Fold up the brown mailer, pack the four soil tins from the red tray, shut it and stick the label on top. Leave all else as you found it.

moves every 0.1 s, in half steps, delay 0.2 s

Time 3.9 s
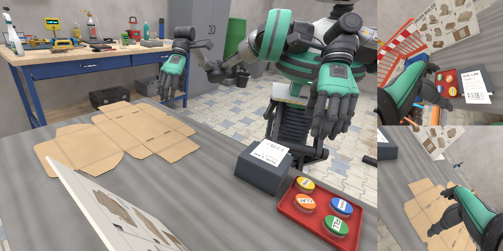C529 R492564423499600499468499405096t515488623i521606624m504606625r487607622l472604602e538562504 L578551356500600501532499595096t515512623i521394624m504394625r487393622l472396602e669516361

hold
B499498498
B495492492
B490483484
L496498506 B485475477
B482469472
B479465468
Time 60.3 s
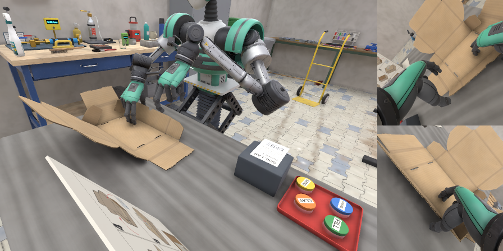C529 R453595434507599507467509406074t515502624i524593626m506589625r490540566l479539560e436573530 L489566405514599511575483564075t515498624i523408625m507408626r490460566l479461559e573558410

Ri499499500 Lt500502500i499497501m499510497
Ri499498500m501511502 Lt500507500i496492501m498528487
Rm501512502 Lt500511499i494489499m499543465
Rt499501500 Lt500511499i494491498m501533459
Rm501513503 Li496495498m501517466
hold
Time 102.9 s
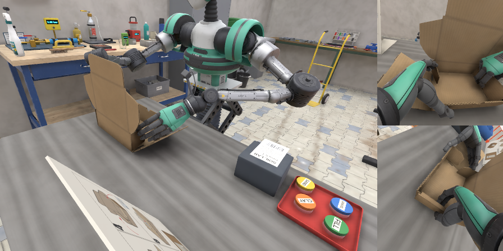C529 R431592430484598514574521436019t515533623i524567624m506566624r490542555l478541551e432558516 L473586402433566534551507586096t515523617i521383618m504383618r488382615l471385594e601552416

R498518500t504530487i498486496m500485494r500500505l501500502
R498522498t505535483i498484495m500484493r500501500l501501498
R500522498t505536481m500488495r500500499
R500520498t505537481i499494498m499493498r500499499l500501498 Li493506501
R500520498i500497499m499496499r500499499l500500498
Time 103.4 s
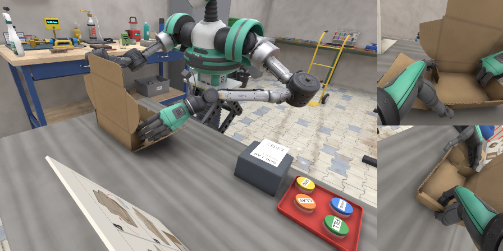C529 R431593430482597514574523436005t516535623i522556622m506555621r490544558l479540555e432558516 L473586402433566534551507586096t515523617i521383618m504383618r488382615l471385594e601552416

Rt504534483i499494498m499493497l500500498
Rt505534482l500501498
R498518498500502498500l500501498
R498516498504502500500
R498516498508502504500i500494497l500501499 Li493507503
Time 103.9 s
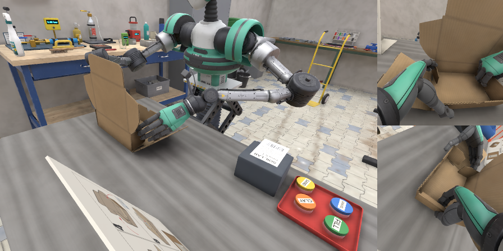C529 R431593430482597515574523437004t515535623i522555622m505554621r490545558l478541552e432557515 L473586402433566534551506586096t515523617i521383617m504383618r488382615l471385594e601552416

R500520496510502508500
R502522496512502512500t504533483i499493497m500492496r500499499
R502522496512502512500t504533483
R502522496510500508500
hold
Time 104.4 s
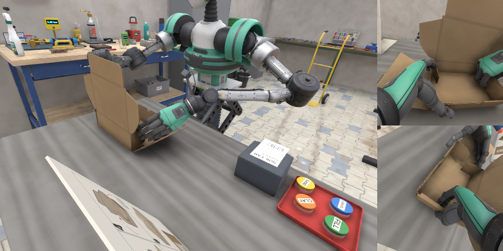C529 R431593430474594522571534438005t516536623i522555622m506556621r490543557l478542551e433555513 L473586402433566534551506586096t515523616i521383617m504383618r488382615l471385594e601552416

R500520498
hold
Li494508503
hold
Rt503526489i500495498m500493498
Rt501509497i500498499m500498499
Rt500499500i500501500m500501500
Rt500499500
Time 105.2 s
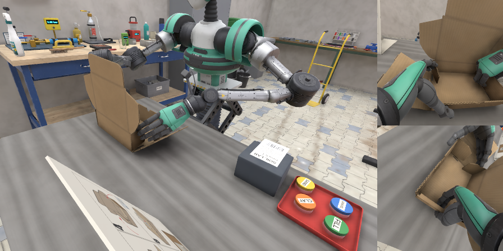C529 R431593430473593523571536439005t516536623i522555622m506556620r490543556l478542551e433555512 L473586402433566534551506586096t515523616i521383617m504383618r488382615l471385594e601552416

Rt500499500i500502501m500503501
Rt500499500i500503501m500503501
Rt500498499i500504500m500503500
Ri500503500m500501500
R498500498
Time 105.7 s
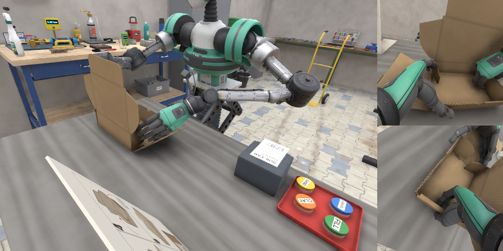C529 R431595430472593525570537439011t516532623i522558622m506559621r490543556l478542551e434555511 L473586402433566534551507586096t515523616i522384618m504383618r488382615l471385594e601552416

R498488498498500496500m500499500 Li492506501
R498474498494500494500
R496466500492500492500t500500501
R498468500490500490500i500499500
R496480502484500486500t499496502i502508503m500507504r500497510l501497509
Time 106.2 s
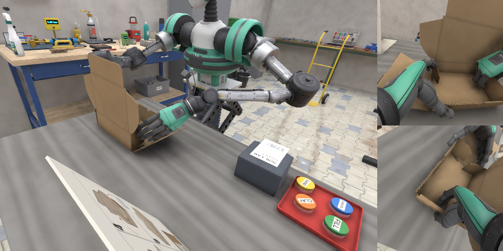C529 R432593430474594523571535439015t516531622i522561622m506560621r490543556l478542551e433555512 L472586402433566534551506586096t515523616i522384618m504383618r488382615l471385594e601552416

R494494504478500482500t499495502m501509505r500498507l501498506 Li492506502
R492502508474500477500m501508504r500499504
R492502506474498479500i500501501m500505502r500500502l500500502
R494504502484498488500m500502501 Li492506502
R496504500494500494500i500498500m500500501
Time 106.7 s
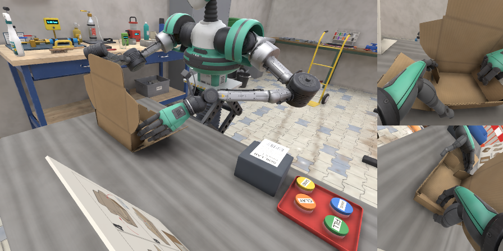C529 R431588431487599507575515435028t515526625i524569625m507569626r490541563l479540557e431559519 L473586402433566534551506586096t515523617i521383617m504383618r488382615l471385594e601552416

Ri500497500m500497499r500499501 Li492506502
hold
R498504498500500500500t500504500m500494499
R498506500490500496500t500506499m500493499
R498508502480500492500t500506499i500499499m500499499e497520534
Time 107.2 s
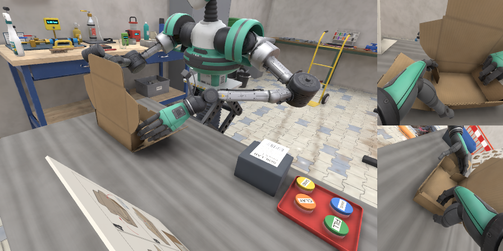C529 R431588431493600500575505435029t515525625i524569626m506569626r490540566l478539559e431561522 L473586402433566534551507586096t515523617i521383618m504383618r488382615l471385594e601552416

R496510504476500489500t500505500
R494510504478500490500
R496508502486500494500t500503500
Rt500504500i499500500
Rt500504500i500501500
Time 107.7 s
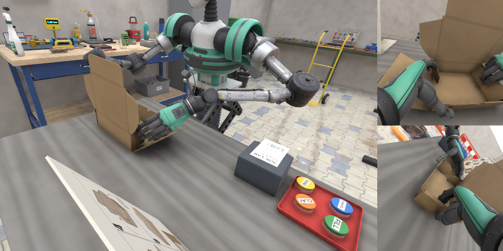C529 R431589431499599485575490435020t515533624i524569625m506568625r490540566l478539559e431566529 L472586402433566534551507586096t515523617i521383618m504383618r488382615l471385594e601551417

Rt500502500 Li492505501
Rt500503499i500497500m500498500
Rt501508497i499495499m500495499r500501498l501500498
Rt501511496i499493499m499493498r500500497
Rr500500497l501500497
